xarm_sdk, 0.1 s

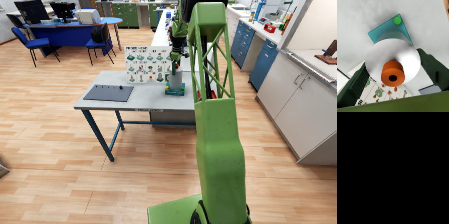R 951 -95 182, 0 0 -100, -83 56 0, 96. Base. Camera 20 176 679, 71 -16 -69, -22 -97 0
arm.set_servo_cartesian([951.2, -95.0, 182.4, -180.0, 0.1, -123.9])
arm.set_gripper_position(788)
base.move(0.0, 0.0, 0.0)

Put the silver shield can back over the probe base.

arm.set_servo_cartesian([951.2, -95.0, 181.4, -179.9, 0.1, -123.9])
arm.set_gripper_position(850)
base.move(0.0, 0.1, 0.0)
